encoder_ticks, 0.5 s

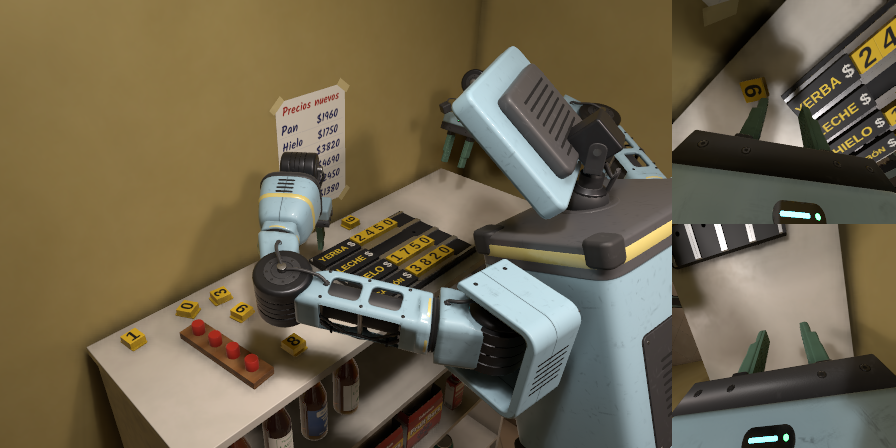R joints 128 34 -95 57 -62 94 -72, 614 -253 114, -5 34 -94, 99 13 0, 44. L joints 116 44 -80 88 -87 91 -2, 575 244 65, 14 -15 -98, -73 -69 1, 44. Torso joints 442. Base. Camera -335 820 766, 70 -50 -52, -59 -81 -1
3502,2439,965,2701,1343,3117,1233,44,3368,2549,1142,3046,1057,3085,2023,44,442,0,0,2048

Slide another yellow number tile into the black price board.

3497,2438,963,2700,1343,3115,1231,44,3363,2734,1138,3020,1026,3053,2074,44,444,0,0,2048
